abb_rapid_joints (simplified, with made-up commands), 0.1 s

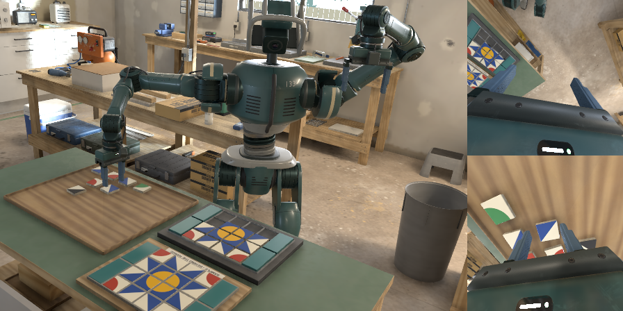R joints 93 116 -111 114 -99 74 -49, 216 -541 52, 0 0 -100, 75 -67 0, 57. L joints 157 47 -118 99 -45 107 -132, 349 242 458, 1 0 -100, 0 100 0, 110. Torso joints 425. Base. Camera 1681 -238 750, -93 7 -37, 5 100 7
T_ROB_R: MoveAbsJ [92.6,116.2,-110.8,113.8,-98.9,73.7,-49.2], v10, fine, tool0;
T_ROB_R: g_MoveTo 57.2;
T_ROB_L: MoveAbsJ [156.8,46.7,-118.4,99.1,-44.7,106.7,-132.0], v10, fine, tool0;
T_ROB_L: g_MoveTo 110.0;
Set_torso [425.0];
Set_base [0.0,0.0,0.0];

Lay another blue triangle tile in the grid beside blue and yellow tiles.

T_ROB_R: MoveAbsJ [91.8,116.9,-111.2,111.4,-98.4,72.3,-52.2], v150, fine, tool0;
